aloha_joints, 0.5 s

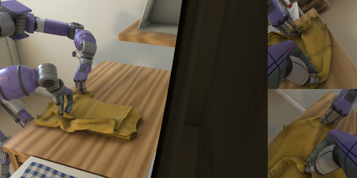R joints 101 30 -64 74 93 -83 -61, 564 -89 37, 2 -12 -99, -17 98 -12, 0, tips 15 39 125, 22 53 126, 2 50 125, -12 47 121. L joints 102 49 -78 97 97 -57 -37, 521 110 20, 0 0 -100, -21 98 0, 0, tips 15 -39 125, 21 -52 126, 9 -52 126, -13 -47 122. Torso joints 324. Base. Camera 1136 -702 592, -32 81 -49, 92 38 3
[1.783, 0.848, -1.358, 1.698, 1.695, -0.992, -0.646, 0.00, 0.015, -0.039, 0.125, 0.021, -0.052, 0.126, 0.009, -0.052, 0.126, -0.013, -0.047, 0.122, 1.763, 0.515, -1.114, 1.294, 1.631, -1.453, -1.062, 0.00, 0.015, 0.039, 0.125, 0.022, 0.053, 0.126, 0.002, 0.050, 0.125, -0.012, 0.047, 0.121, 0.324, 0.000, 0.000, 0.000]

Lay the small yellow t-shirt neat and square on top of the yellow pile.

[1.782, 0.848, -1.358, 1.697, 1.695, -0.991, -0.647, 0.00, 0.020, -0.081, 0.103, 0.019, -0.027, 0.113, 0.005, -0.038, 0.119, -0.013, -0.048, 0.122, 1.756, 0.507, -1.112, 1.293, 1.630, -1.444, -1.060, 0.00, 0.020, 0.080, 0.103, 0.019, 0.026, 0.113, 0.005, 0.039, 0.119, -0.012, 0.048, 0.121, 0.324, 0.000, 0.000, 0.000]
